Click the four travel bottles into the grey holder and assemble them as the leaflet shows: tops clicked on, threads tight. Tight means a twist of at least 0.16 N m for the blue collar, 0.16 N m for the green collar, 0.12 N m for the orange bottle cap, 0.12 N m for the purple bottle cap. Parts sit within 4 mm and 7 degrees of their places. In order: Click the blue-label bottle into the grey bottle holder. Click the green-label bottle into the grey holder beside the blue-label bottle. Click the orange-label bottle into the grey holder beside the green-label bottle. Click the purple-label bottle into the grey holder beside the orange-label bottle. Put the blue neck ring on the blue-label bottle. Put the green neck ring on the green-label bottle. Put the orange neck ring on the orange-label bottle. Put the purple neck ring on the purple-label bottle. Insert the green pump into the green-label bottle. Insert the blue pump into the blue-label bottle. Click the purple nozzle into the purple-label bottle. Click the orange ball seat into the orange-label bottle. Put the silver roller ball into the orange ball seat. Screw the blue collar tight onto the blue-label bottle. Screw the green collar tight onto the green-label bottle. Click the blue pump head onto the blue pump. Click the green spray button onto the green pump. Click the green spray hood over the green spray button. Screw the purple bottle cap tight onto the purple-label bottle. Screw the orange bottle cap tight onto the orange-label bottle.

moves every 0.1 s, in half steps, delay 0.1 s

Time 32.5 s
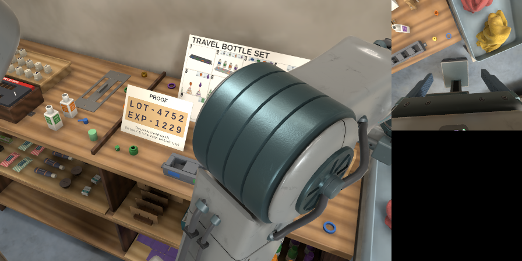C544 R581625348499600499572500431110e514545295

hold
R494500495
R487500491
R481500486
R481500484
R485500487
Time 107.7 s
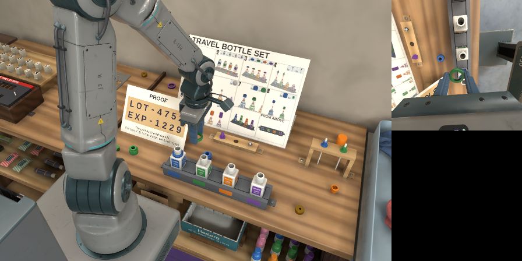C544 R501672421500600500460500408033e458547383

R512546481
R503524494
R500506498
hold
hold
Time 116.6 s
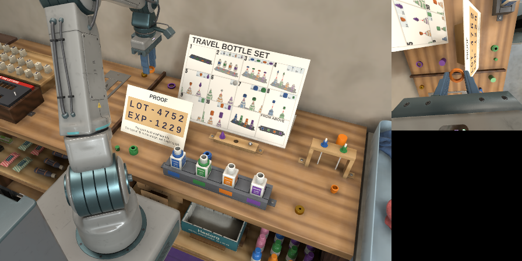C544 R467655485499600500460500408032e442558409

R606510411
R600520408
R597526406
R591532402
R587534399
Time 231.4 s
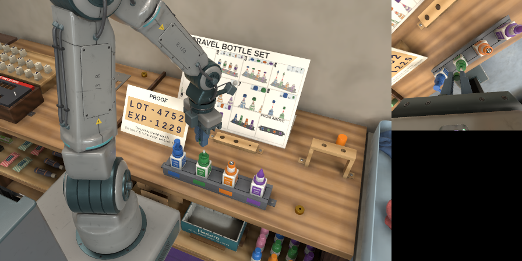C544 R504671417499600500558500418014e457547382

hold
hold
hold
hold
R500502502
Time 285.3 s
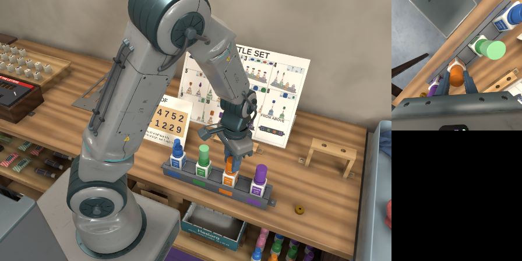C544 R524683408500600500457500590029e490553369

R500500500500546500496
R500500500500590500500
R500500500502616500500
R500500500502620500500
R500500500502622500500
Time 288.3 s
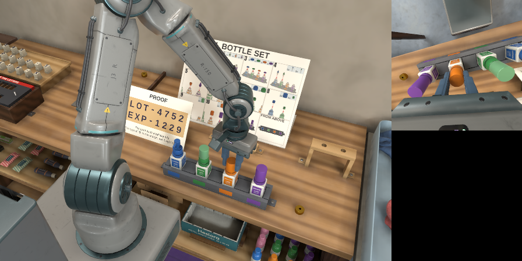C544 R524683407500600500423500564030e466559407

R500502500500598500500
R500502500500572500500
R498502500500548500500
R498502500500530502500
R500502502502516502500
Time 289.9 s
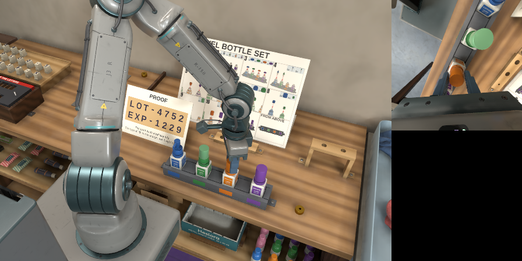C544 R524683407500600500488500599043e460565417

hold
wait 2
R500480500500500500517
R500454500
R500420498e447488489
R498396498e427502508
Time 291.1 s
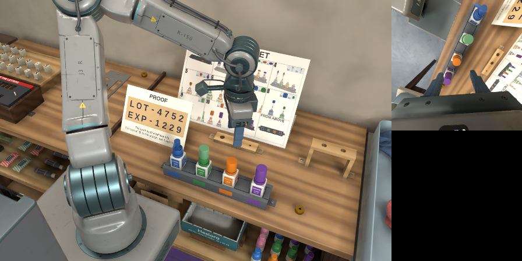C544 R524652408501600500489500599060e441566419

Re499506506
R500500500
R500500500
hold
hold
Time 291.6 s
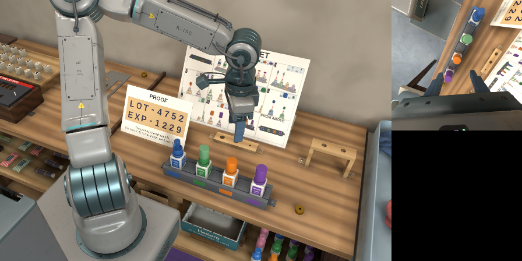C544 R524649407500600500489500599060e440567420

hold
hold
hold
hold
hold
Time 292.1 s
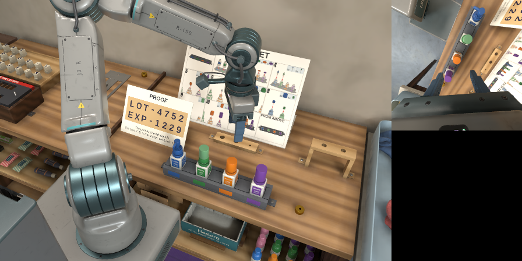C544 R524649407500600500489500599060e440567420

done
